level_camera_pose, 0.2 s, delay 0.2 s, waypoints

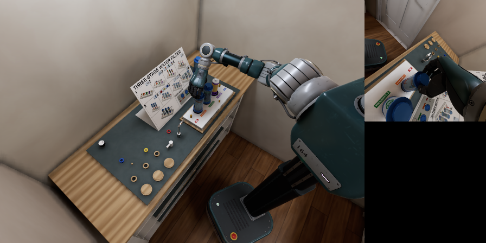R 93 765 710, -1 100 0, -42 -1 -91, 36, tips 15 21 124, 21 74 125, 4 72 125, -13 68 121, -28 70 109. Base. Camera 954, 0 82 57, 100 0 0
R523691427499600500458499409036t500500500i500500500m500500500r500500500l500500500 B500500500

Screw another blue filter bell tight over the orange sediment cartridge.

R523692428499600500498500400048t500495500i500504500m501509500r500509500l500509500
